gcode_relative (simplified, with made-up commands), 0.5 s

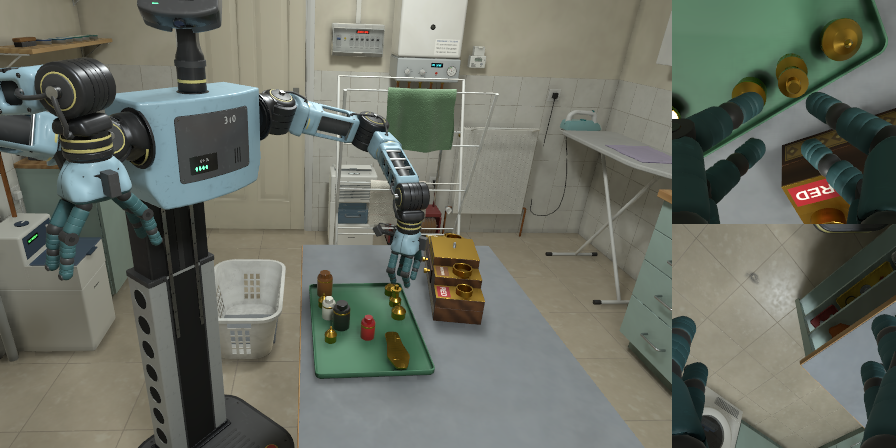R 327 -372 393, 0 0 -100, 0 100 0, 112, tips 19 -66 131, 19 66 131, -19 66 131, -19 -66 131. L 460 290 99, 0 0 -100, -15 99 0, 27, tips 19 22 130, 19 -21 130, -19 -21 130, -19 21 130. Base. Camera 936 -655 707, -54 74 -41, 80 60 4

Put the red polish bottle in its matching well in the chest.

T1 G91 G1 X0.0 Y-0.3 Z-0.1
T2 G91 G1 X0.6 Y-80.4 Z2.4 A0.5 B0.2 C-20.4 S34.0
T2 M100 (thumb) 0.0 2.1 1.6
T2 M100 (index) 0.0 -3.0 1.2
T2 M100 (middle) 0.0 -3.1 1.2
T2 M100 (ring) 0.0 3.1 1.2
